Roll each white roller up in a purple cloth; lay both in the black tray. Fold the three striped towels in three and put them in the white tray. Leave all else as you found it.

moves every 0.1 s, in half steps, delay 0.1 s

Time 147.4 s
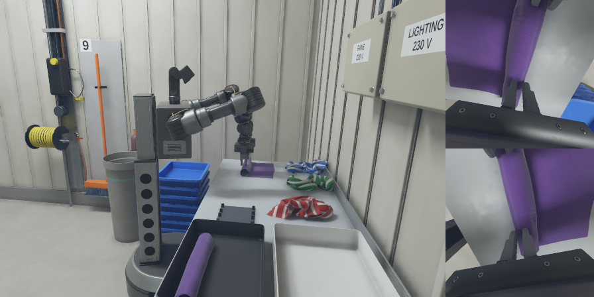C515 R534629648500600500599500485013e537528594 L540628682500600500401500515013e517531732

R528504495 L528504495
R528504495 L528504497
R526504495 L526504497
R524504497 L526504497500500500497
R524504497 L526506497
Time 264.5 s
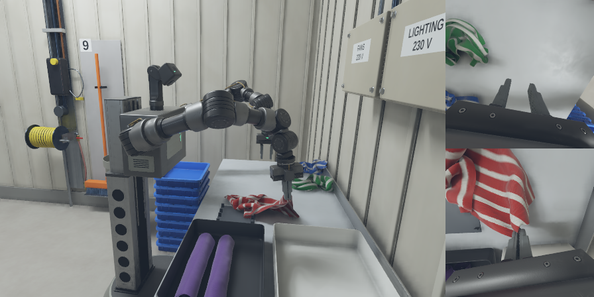C515 R562611494512599498599488510003e496527476 L559607611500600500401500514036e525522660

R505494472498498496500
R503496480500498498500
R502498486
hold
hold
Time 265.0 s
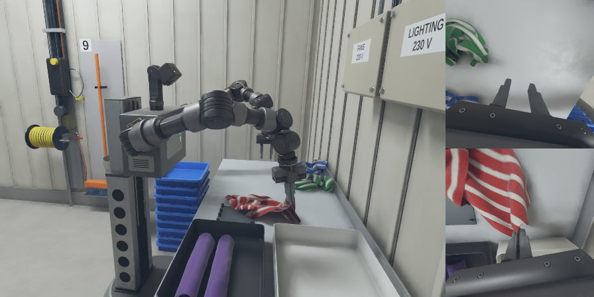C515 R563611489514599498598487511003e495527474 L559607611500600500401500514036e525522660

hold
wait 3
L487504484500500500504e500494488
L471510465
L460514447
L454516438
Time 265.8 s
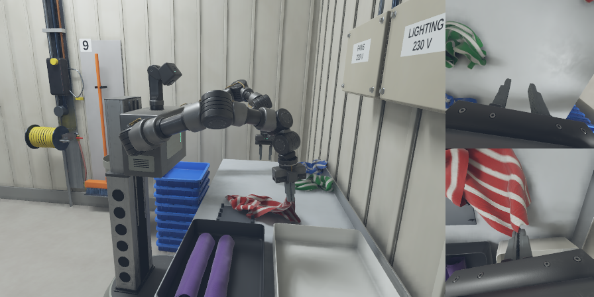C515 R563611489514599498598487511003e495527474 L555608606500600500401500514040e525522657

L450518430
L444520428
R500498500 L441520422
L439520420e502506430
L439522416
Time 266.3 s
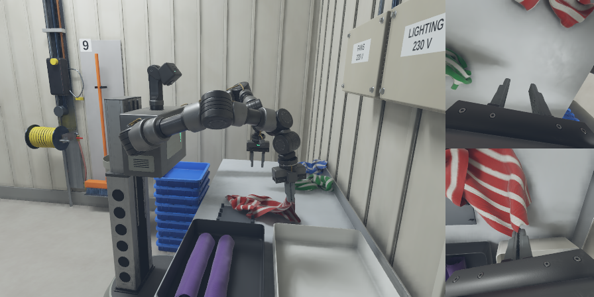C515 R563611489514599498599487511003e495527474 L542613588500600500401500514040e528524643

L439520416
L441520420
L443520426
L446520430
L450516434
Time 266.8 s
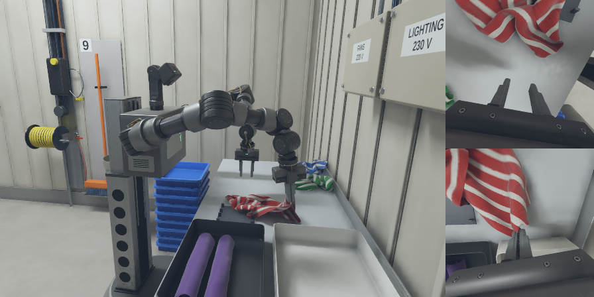C515 R563610489514599498599487511003e495527474 L527618567500600500401500514040e527528623

L458514443
L466512453e484504449
R500500500 L479508473e489500470
L492502490
hold
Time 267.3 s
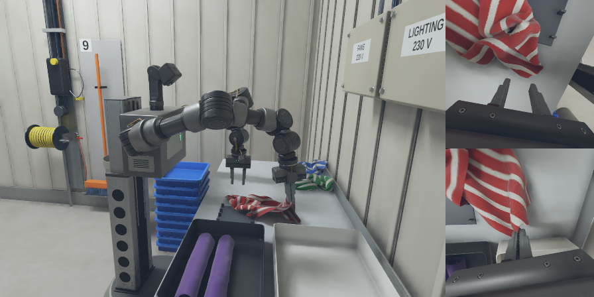C515 R563611489514599498598487511003e495527474 L518621555500600500401500514040e524530613

hold
hold
hold
L498512500
L500526500
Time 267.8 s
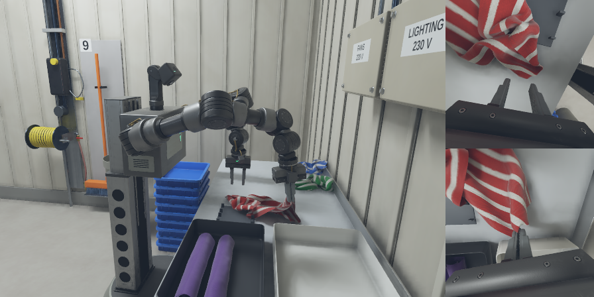C515 R563611489514599498598487511003e495527474 L518622555500600500401500514040e524530613

L500544498
L500554498
L498556498
L498548500
L500534500
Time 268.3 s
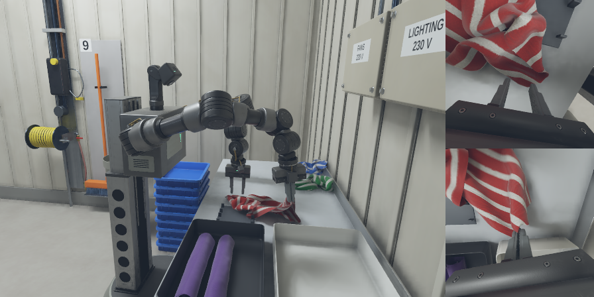C515 R563611489514599498599487511003e495527474 L518634555500600500401500514040e526540610

L500522500
L500518500
L500514500
L500510500
L500506500
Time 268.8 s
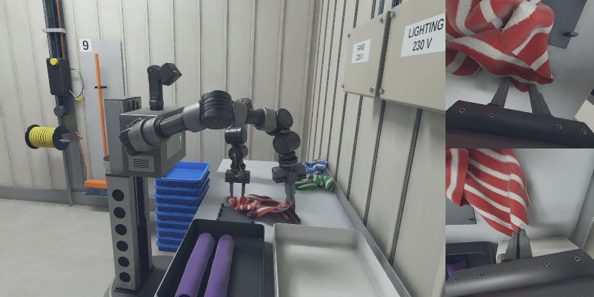C515 R563611489514599498598487511003e495527474 L518639555500600500401500514040e527543610

L500506500
hold
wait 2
L500506500500500500497
hold
L500506500500500500497
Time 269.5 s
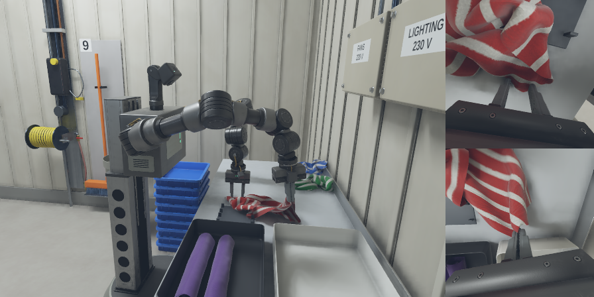C515 R563610489514599498598487511003e495527474 L518639555500600500401500515037e527543610

hold
L500506500502500498497
hold
L500506500500500500497
hold
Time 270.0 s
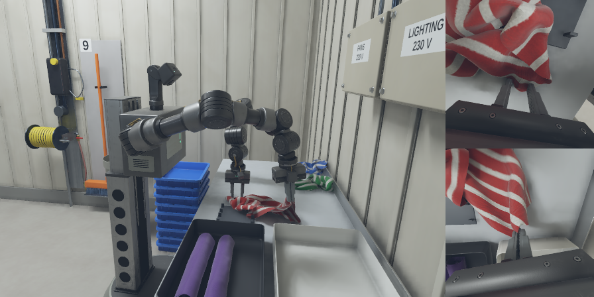C515 R563610489514599498598487511003e495527474 L518639555500600500401500515030e527543609

L500506502500500500497
hold
L500506500500500498497
hold
L502506502500500500497
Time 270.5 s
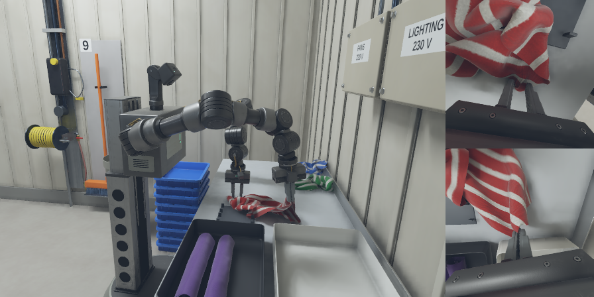C515 R563610489514599498598487511003e495527474 L518639555500600500401500515024e527543610

hold
L502506500502500500497
hold
L500506502500500498497
hold
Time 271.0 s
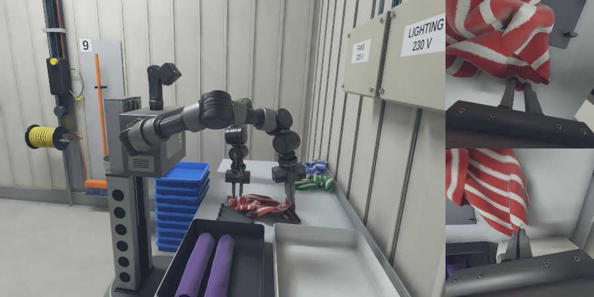C515 R563610489514599498598487511003e495527474 L518639555500600500401500515017e527543609

L500506502500500500497
hold
L500506500500500500497
hold
L500506502500500500497
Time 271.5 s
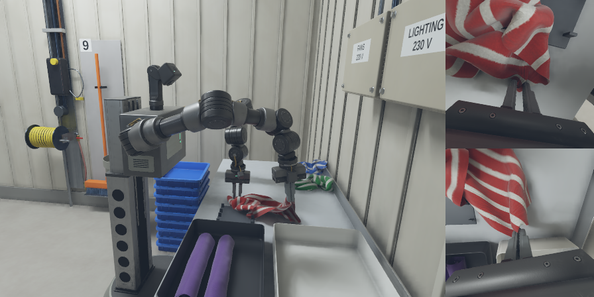C515 R563610489514599498598487511003e495527474 L518639555500600500401500515013e527543610

hold
L502506502502500500497
hold
L500506500500500498497
hold
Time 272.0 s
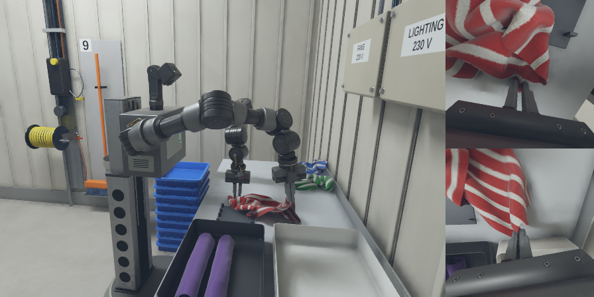C515 R563610489514599498598487511003e495527474 L518639555500600500401500515005e527543609

L500506502
hold
L500506502500500500497
hold
hold
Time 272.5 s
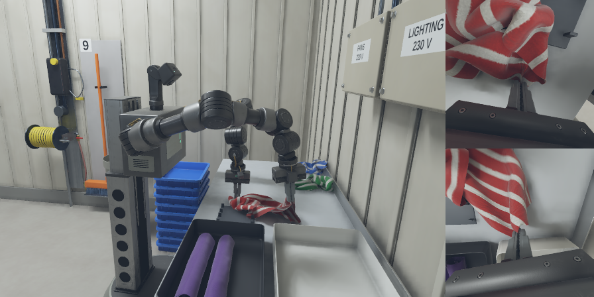C515 R563610489514599498598487511003e495527474 L518639555500600499401500515003e527543610

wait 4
R500494502 L500498502
R498488502 L502488504
R498478504500502500500 L504470504
R494468504500506500500 L504452506500502500500e494460510
R494458506502508502500 L504438508502504500500e492448514
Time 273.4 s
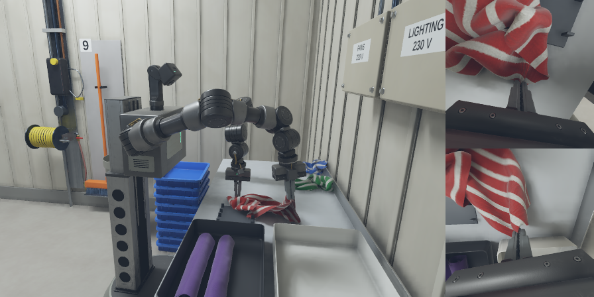C515 R563607489513599498599487509003e494525474 L519633556500600500401500516003e526539611

R490454506502508502500 L506430510e489446518
R490448508502510502500 L508422510500504500500e489444524
R492446510500510502500 L510418512500506500500e487442528
R492444512502510502500 L512412514500506500500e485440528
R490446512502510502500 L511416516500506500500e481440525
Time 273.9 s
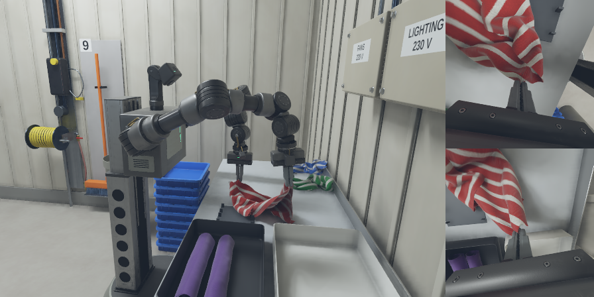C515 R560594491512599498599488501003e492518477 L521613559500600500402500520003e523524617

R490446510502510502500 L513420516500506500500e471430525
R490450510500512502500e491468526 L513424516500506500500e467432523
R492452512500512502500e489464530 L517426523502506500500e471442527
R492450514502512502500e489466530 L521426527500508502500e477452529
R491450518502512502500e491466532 L529426535500510502500
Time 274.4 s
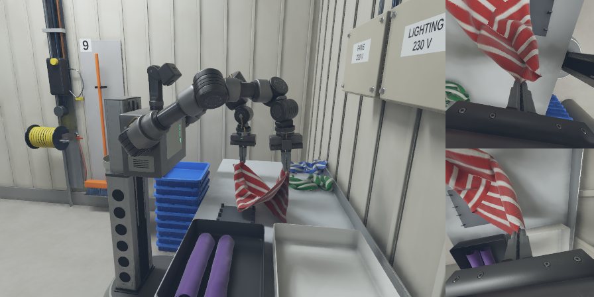C515 R558580494510599499599490491003e489509483 L525593564500600500403500526003e516509624

R491450520502514502500e489466534 L535426539500512500500
R491448522502516502500e491468538 L538424545500514500500e461442535
R489450522502516502500e491470540 L540426549500514500500e457442531
R489454524502516504500e491472542 L544428554502514498500
R489460522502516502500e491476534 L544438554500514498500
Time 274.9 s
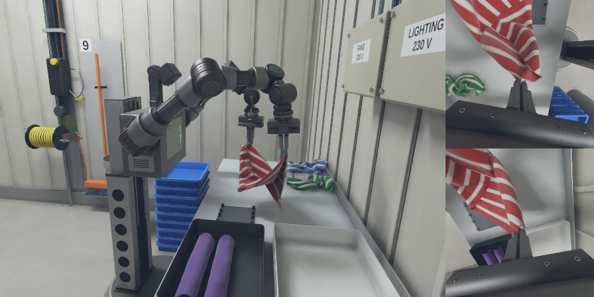C515 R555568499508600499597492477003e486501493 L535574575500600500407500537003e507496633

R491470524500514502500e491480528 L542452553500514500500
R493480528500514502500e491484526 L538466555500512500500
R495488534502514500500e495488520 L536476561502512500500
R495494538502514500500 L536484567502512500500
R494496544500512500500 L536488571500510500500
